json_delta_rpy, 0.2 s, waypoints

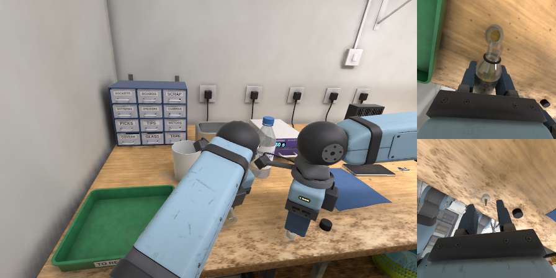R 497 16 52, 0 0 -100, 75 -67 0, 39. L 559 170 52, 23 6 -97, 26 -97 0, 38. Camera 225 262 363, 90 -16 -41, -16 -99 5

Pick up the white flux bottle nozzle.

{"right": {"position": {"x": 2.8, "y": 3.6, "z": 0.0}, "rotation": {"roll": 0.1, "pitch": 0.0, "yaw": -0.3}}, "left": {"position": {"x": 0.0, "y": 0.2, "z": 1.0}, "rotation": {"roll": 0.0, "pitch": -0.1, "yaw": -0.1}, "grip": 0.35}}
